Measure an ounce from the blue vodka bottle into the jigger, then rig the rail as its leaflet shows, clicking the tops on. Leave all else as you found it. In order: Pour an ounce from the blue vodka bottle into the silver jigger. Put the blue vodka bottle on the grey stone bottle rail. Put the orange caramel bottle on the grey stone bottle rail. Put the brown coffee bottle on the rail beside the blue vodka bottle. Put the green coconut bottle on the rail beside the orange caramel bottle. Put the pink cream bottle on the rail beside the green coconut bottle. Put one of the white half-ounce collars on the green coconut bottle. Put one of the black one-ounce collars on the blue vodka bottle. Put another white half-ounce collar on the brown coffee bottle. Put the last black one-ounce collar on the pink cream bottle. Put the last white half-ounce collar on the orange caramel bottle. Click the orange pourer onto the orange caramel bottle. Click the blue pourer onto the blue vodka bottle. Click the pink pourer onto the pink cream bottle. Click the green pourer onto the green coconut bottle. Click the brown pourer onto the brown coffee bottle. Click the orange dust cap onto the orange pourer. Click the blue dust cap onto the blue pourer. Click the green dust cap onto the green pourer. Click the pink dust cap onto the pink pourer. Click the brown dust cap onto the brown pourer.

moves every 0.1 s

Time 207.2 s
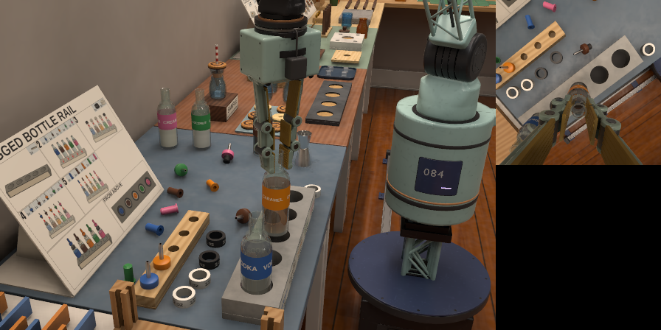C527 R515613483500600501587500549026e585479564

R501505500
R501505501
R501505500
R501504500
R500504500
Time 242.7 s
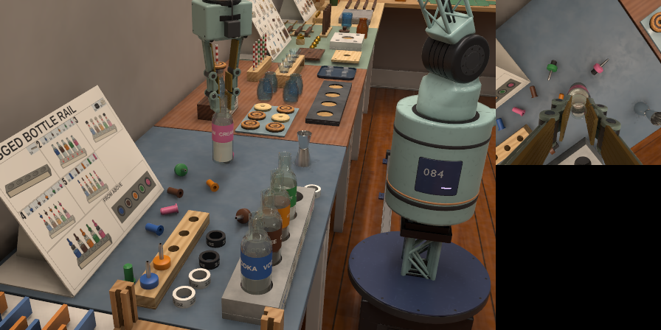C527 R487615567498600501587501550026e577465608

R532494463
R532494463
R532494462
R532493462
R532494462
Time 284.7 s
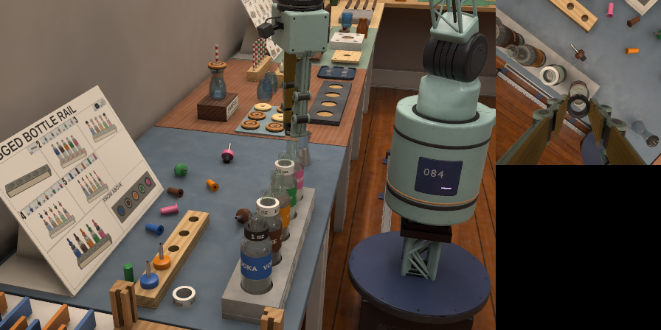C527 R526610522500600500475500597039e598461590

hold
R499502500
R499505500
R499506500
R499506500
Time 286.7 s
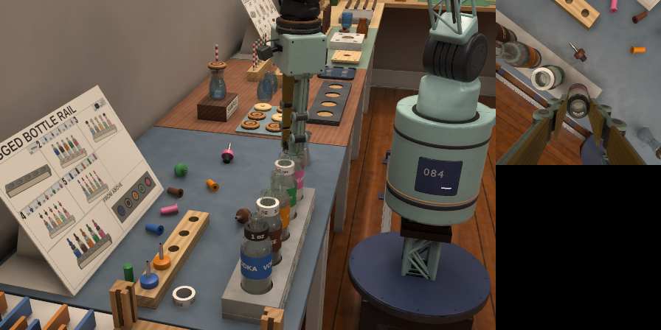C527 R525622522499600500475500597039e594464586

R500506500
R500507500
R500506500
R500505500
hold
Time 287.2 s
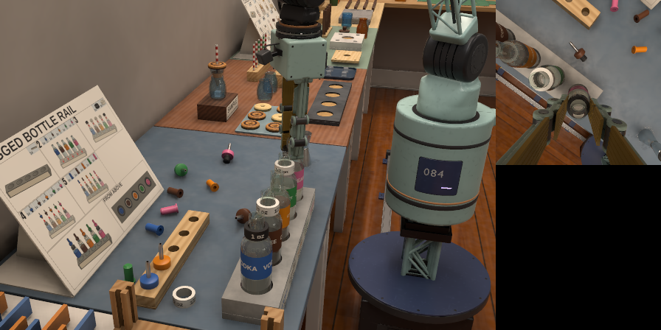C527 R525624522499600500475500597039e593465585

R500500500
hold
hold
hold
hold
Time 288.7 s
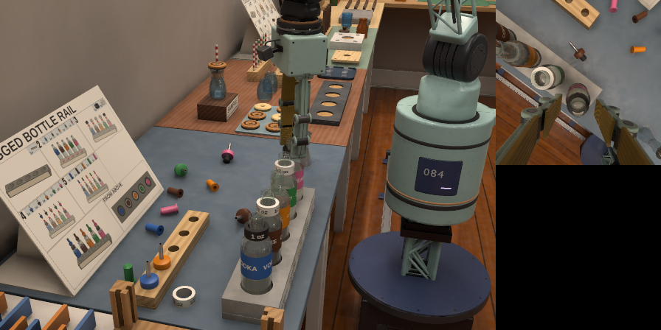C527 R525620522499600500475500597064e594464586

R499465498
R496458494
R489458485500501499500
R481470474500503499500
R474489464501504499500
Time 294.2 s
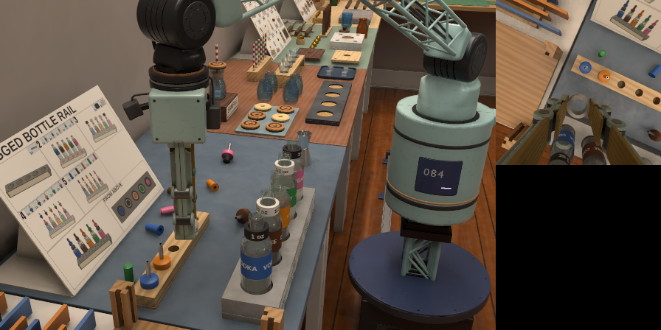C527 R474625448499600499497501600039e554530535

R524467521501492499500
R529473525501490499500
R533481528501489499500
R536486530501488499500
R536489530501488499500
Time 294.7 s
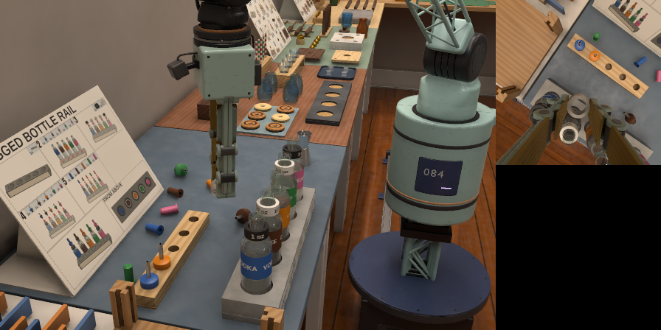C527 R492612463498600499476501597039e568502548

R536490531501488499500
R535491531502488498500
R535491531502488498500
R534493529502488498500
R532495527502489498500
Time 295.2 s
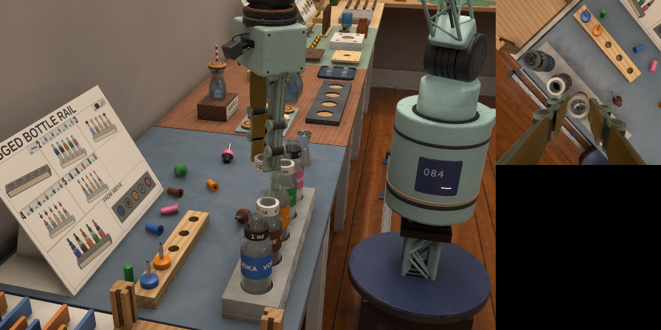C527 R511608479499600499455501589039e583482562

R522502518502493498500
R512509510502496498500
R504509503
hold
R500500499500500500500
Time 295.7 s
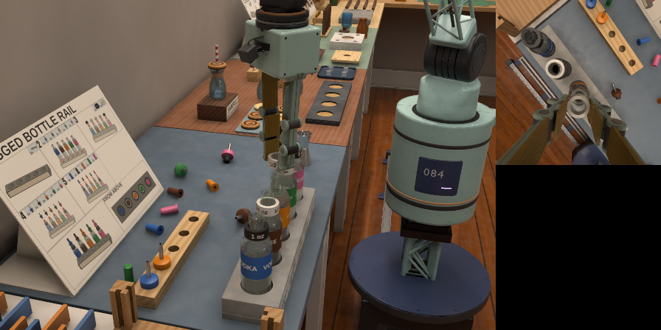C527 R515610483500600500450500587039e586478565

hold
hold
hold
R499502501
R499505501
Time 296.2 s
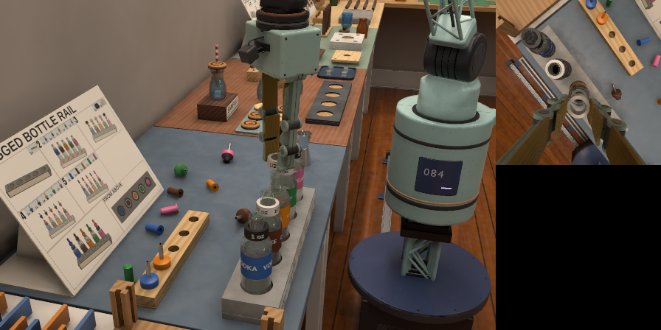C527 R515611483500600500450500587039e586478565

R499506501
R499506500
R499506500
R500507500
R500506500
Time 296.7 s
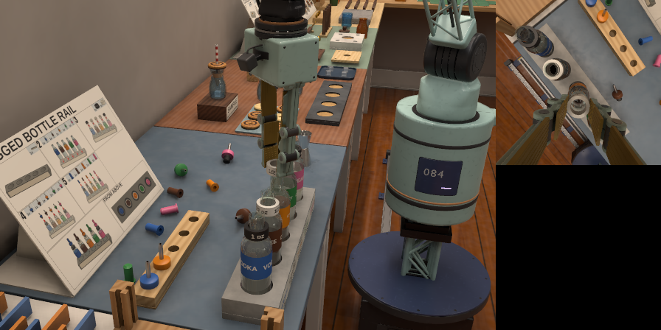C527 R515614483500600500450500587039e585479564

R500505500
R500505500
R500506500
R500506500
R500506500
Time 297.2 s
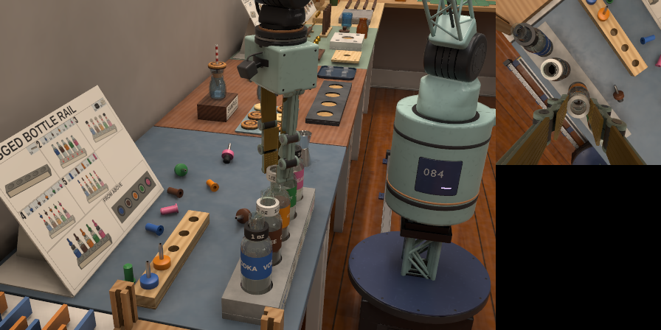C527 R515617483500600500450500587039e584480563

R500505500
R500505500
R500506500
R500506500
R500506500
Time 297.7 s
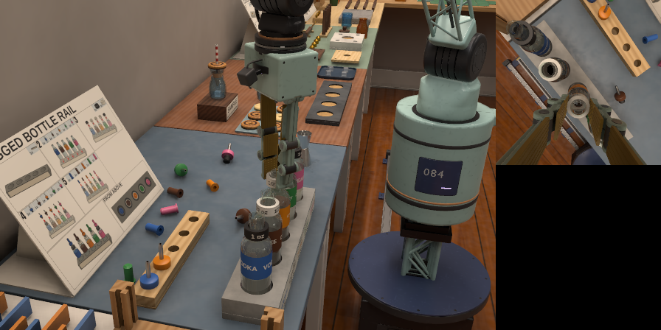C527 R515620483500600500450500587039e583481562

R500505500
R500506500
R500506500
R500506500
R500506500
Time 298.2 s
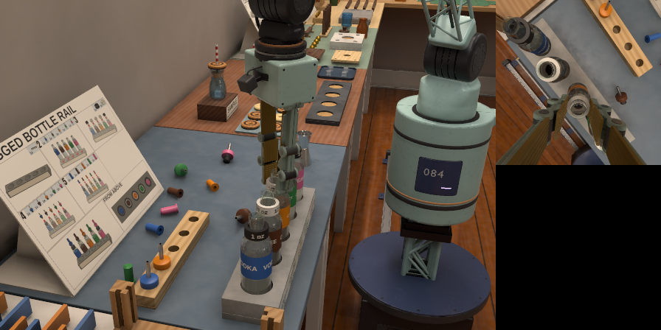C527 R515623483500600500450500587039e583482561

R500505500
R500500500
hold
hold
hold
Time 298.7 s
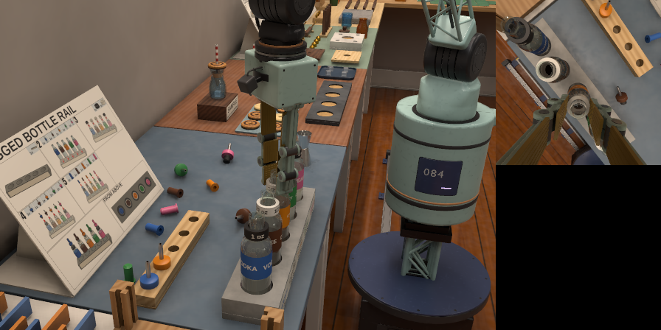C527 R515623483500600500450500587039e583482561

hold
hold
R500500500500500500522
hold
hold
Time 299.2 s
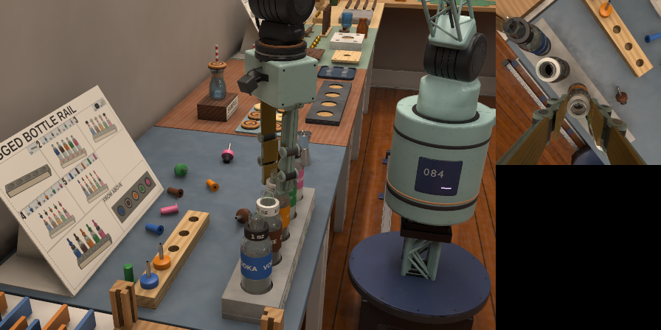C527 R515623483500600500450500587046e583482561

hold
hold
hold
R500499500
R500493500
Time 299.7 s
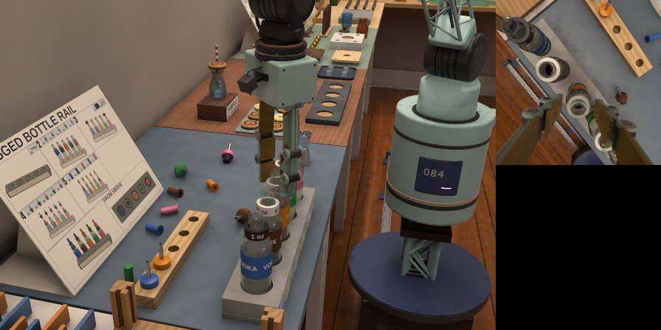C527 R515623483500600500450500587061e583482561

R500484500
R499472500
R496465499499500501500
R483470495499500502500
R468483490498500504500
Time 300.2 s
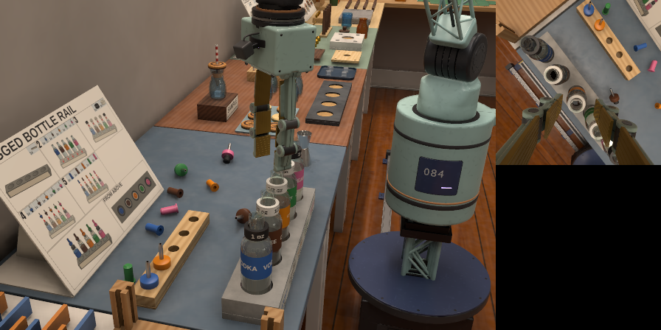C527 R510608482497600498450500587061e585478565

R457503486497500505500
R455514486497500506500
R454520485496500507500
R455522486496500507500
R454520486496500508500
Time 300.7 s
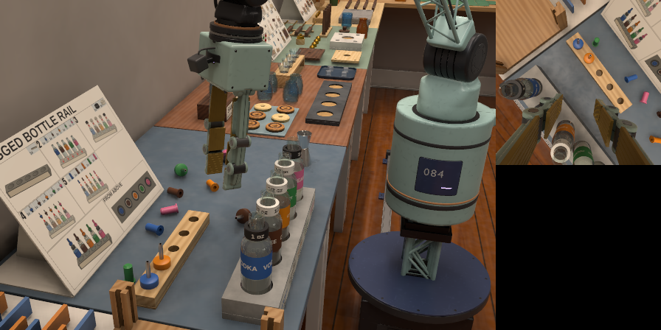C527 R489615475490599494450500587061e574488560

R453522485496500508500
R456523486495500508500
R459525488495500508500
R468529490496500507500
R478533493497500505500
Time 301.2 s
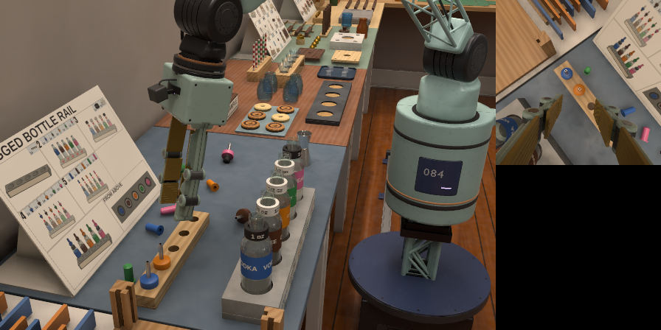C527 R467629467480597488450500587061e563501554

R487529496
R493521498
R498511499
hold
hold
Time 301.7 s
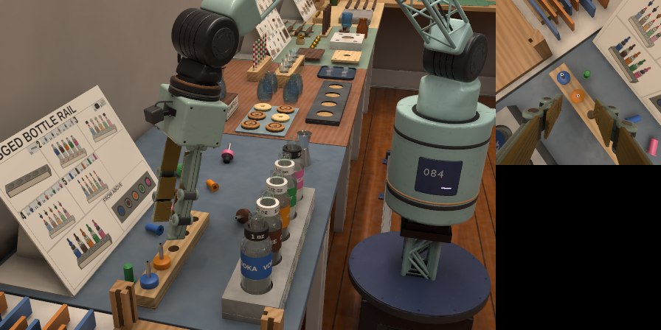C527 R464636467478597487450500587061e560505552

hold
R499508499500500501495
R498514497
R497522496
R495523496
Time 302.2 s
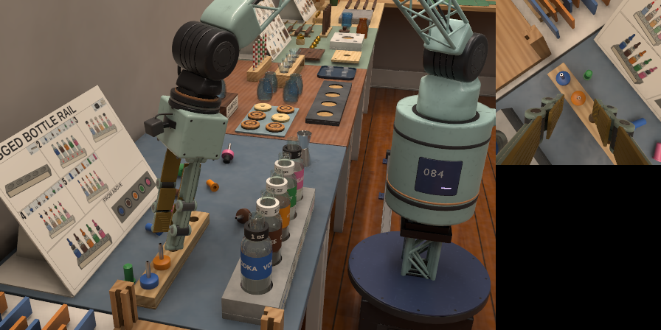C527 R463643465477596487450500587056e559508551

R494524496
R494524497
R495520498
R496516498
R498509498
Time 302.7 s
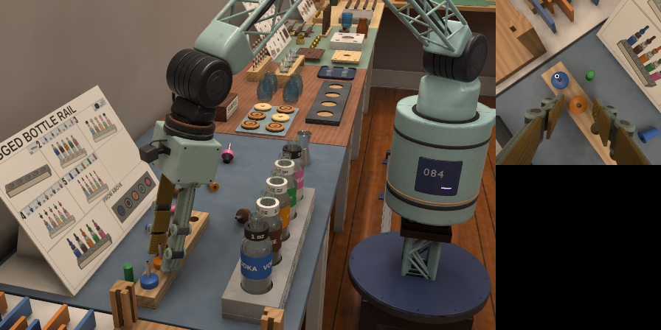C527 R461654464477597487450500587056e555515547

hold
hold
hold
R500500500500500500465
hold
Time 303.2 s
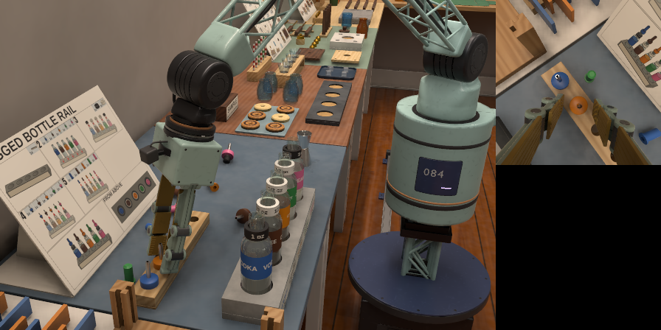C527 R461654464477596487450500587056e555515547

hold
hold
hold
hold
R500499500
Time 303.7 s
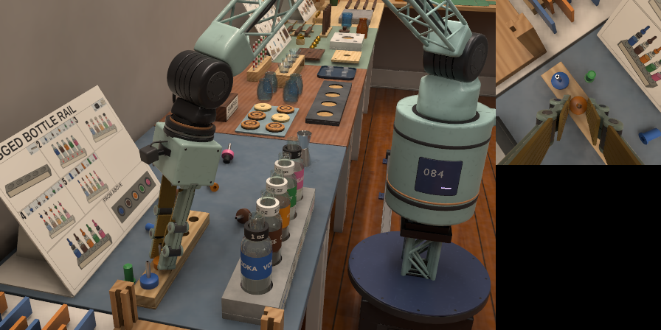C527 R461654464477596487450500587032e555515547

R500492500
R502483501
R511473504
R521468507
R530466511
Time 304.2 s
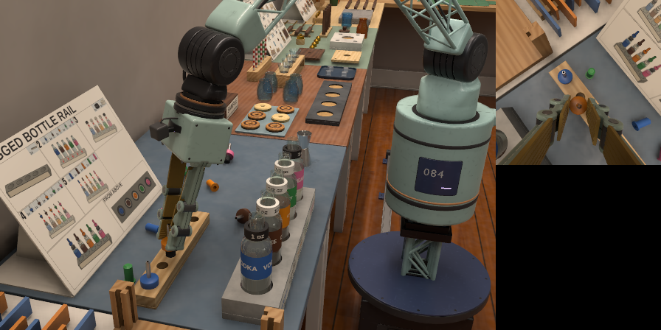C527 R465644465476596486450500587032e560507551

R535468513
R538469514
R538469513
R538469513
R538470514
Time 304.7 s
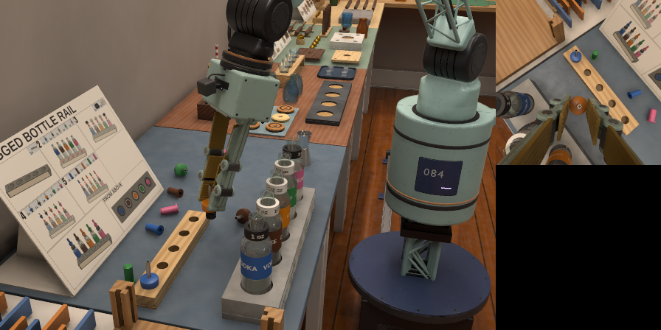C527 R484627472475596485450500587032e576487560

R538470514
R538470513
R538470513
R538470514
R537470513
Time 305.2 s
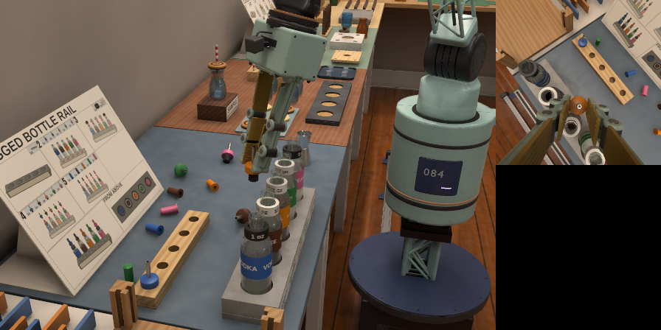C527 R507609480475596486450500587032e592472570

R534474512
R525487509
R516500505
R507506501
hold
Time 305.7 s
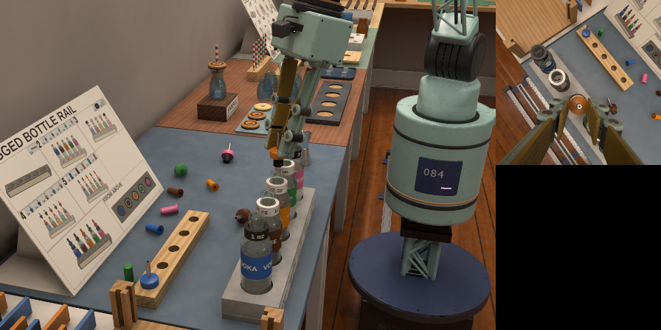C527 R517605483476596487450500587032e600466576

hold
hold
R499501501
R499503501
R499506500
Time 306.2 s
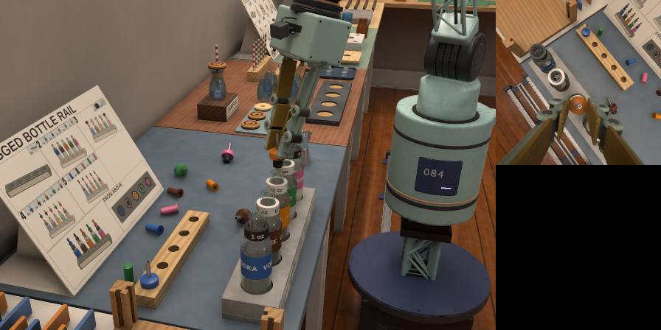C527 R516605484477596487450500587032e600466576

R500506500
R500506501
R500506501
R499506500
R499506499
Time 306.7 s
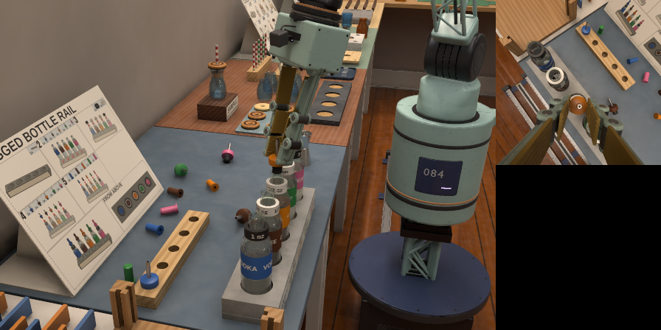C527 R516609484477596487450500587032e599467575

R500505500
R500506500
R500505500
R500506500
R501506500
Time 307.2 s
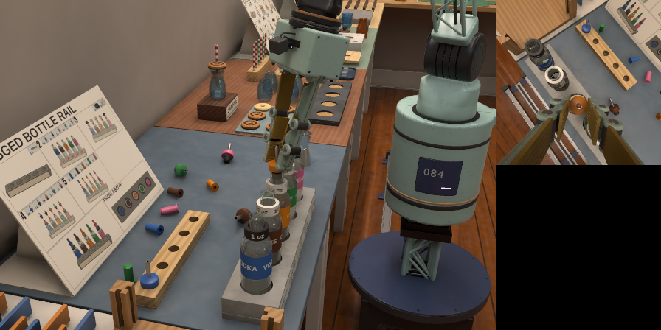C527 R516612484477596487450500587032e598468573

R500506500
R500505500
R500507500
R500509500
hold
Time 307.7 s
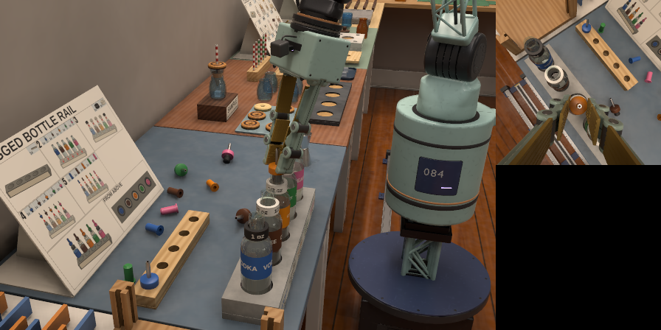C527 R516613484476596487450499587032e598468573

R500500500
hold
hold
hold
hold
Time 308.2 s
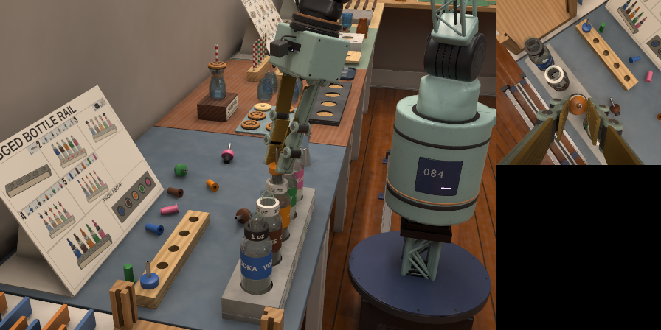C527 R516613484477596487450500587032e598468573

hold
R500501500500500500524
hold
hold
hold
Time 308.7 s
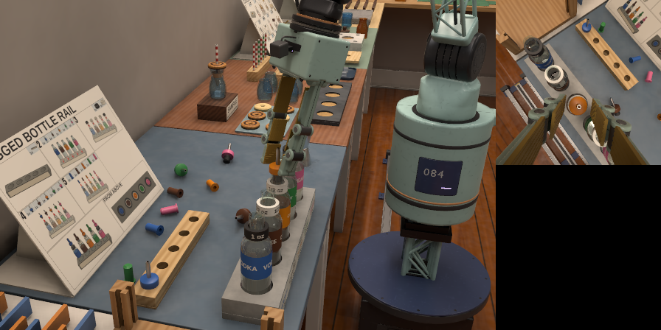C527 R516613484477596487450500587049e598468573

hold
hold
R500495500
R500488500
R500478501
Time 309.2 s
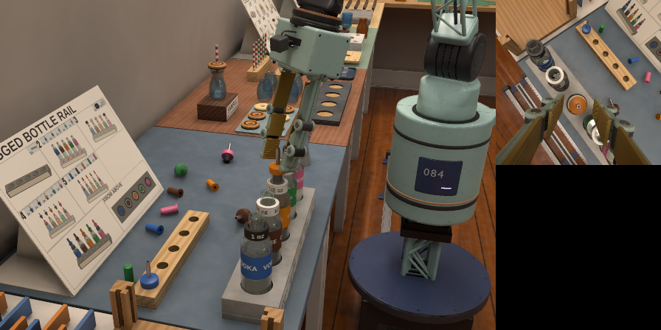C527 R516610484477596487450500587056e598468574

R499470500
R491474495501502500500
R477489486501504499500
R464508478500505499500
R459518476500505500500
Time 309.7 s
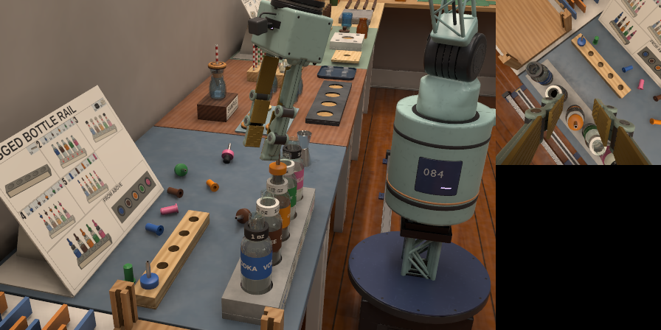C527 R505603478477597489455500589056e595470571

R459521475500505501500
R458522475499506501500
R457523475499506502500
R458522475499506502500
R459523475498506502500
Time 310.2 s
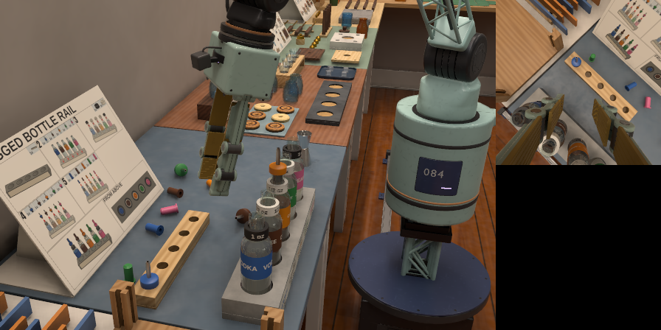C527 R484614464477597492465499594056e578489556

R458522476498505502500
R459523476498505502500
R460525476499505502500
R466529480499505503500
R475534485498503503500
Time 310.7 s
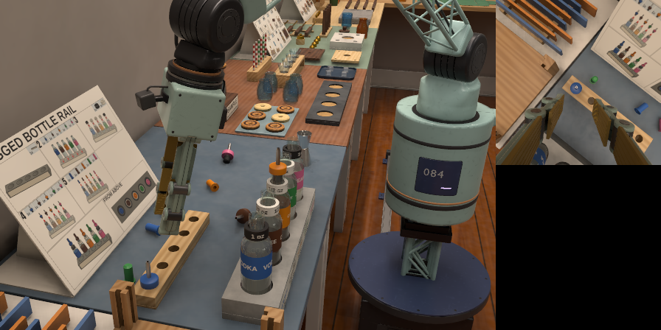C527 R466625454477597495473499596056e562512543

R484533490498502503500
R491526495
R496516498
R499506500
R500502500
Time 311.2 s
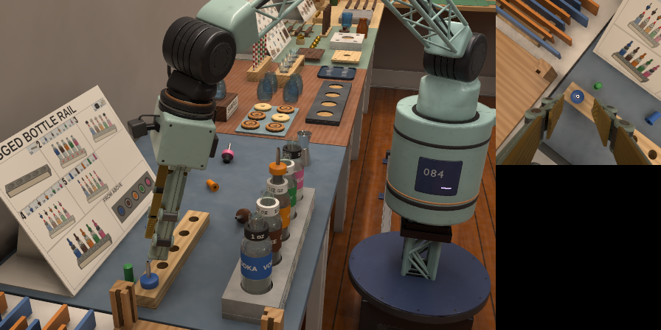C527 R461636451475597494475500597056e558520540

hold
hold
R499506499
R497513498
R495521497
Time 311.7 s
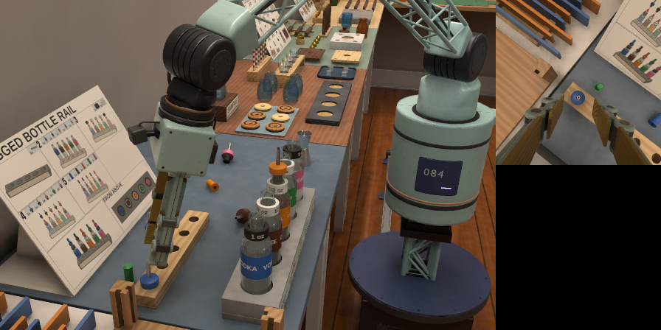C527 R460640451475596494475500597056e558521539

R495524498
R495525498
R494523498
R494520498
R496517499
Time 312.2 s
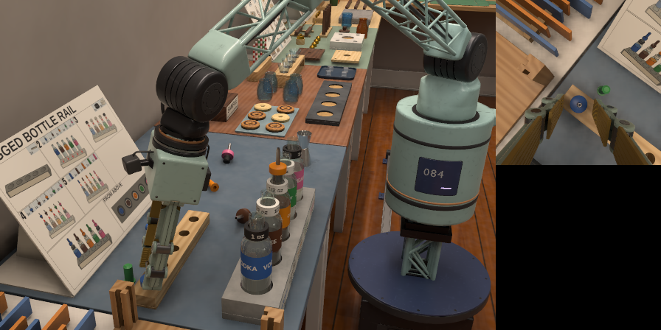C527 R457652450475597494475500597056e554529536

R498508500
hold
R500500500
hold
hold
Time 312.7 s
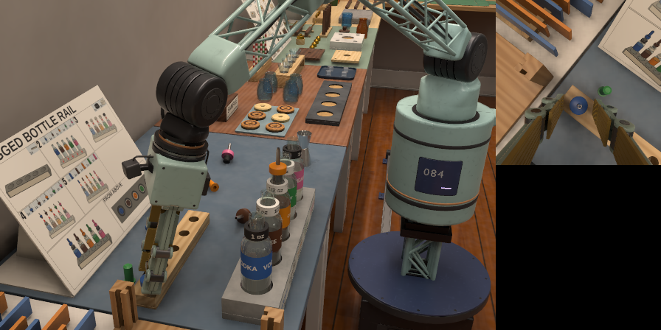C527 R457653450474596493475500597056e554530536

hold
R500500500500500500465
hold
hold
hold
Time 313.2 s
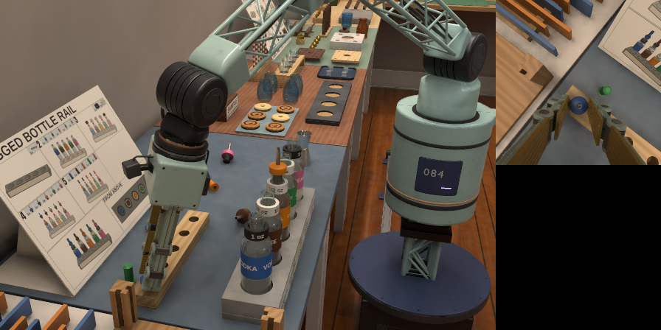C527 R457653450474596493475500597033e554530536

hold
hold
R500496500
R500489500
R504479500
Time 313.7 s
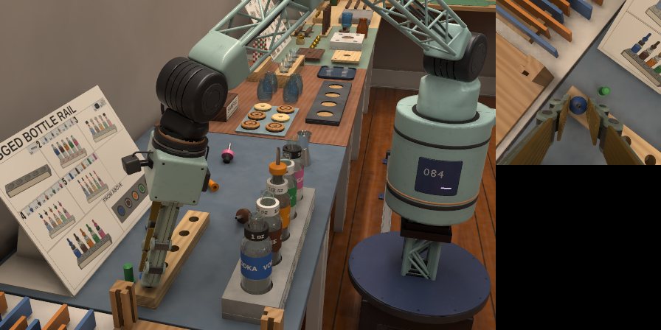C527 R457651450474596493475500597032e554529536

R512471499
R521466498
R528466496
R533468496501500499500
R534469496
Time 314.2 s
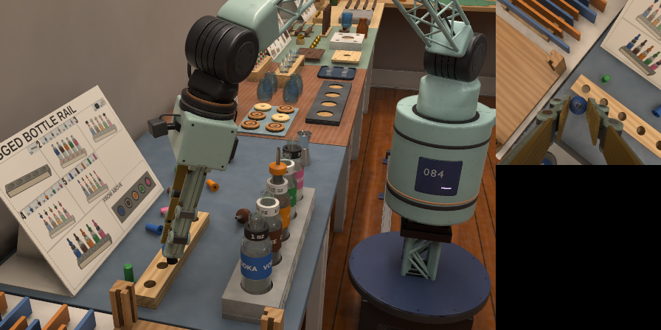C527 R470634448473596493475500597032e564515539

R534469496
R534468496
R533468496
R534468495
R534469495
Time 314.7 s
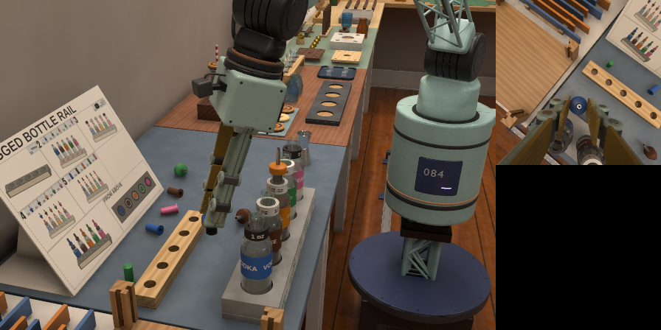C527 R488617446474596493475501597032e577501542

R534468496
R533469496
R532470496
R526480496
R517494497
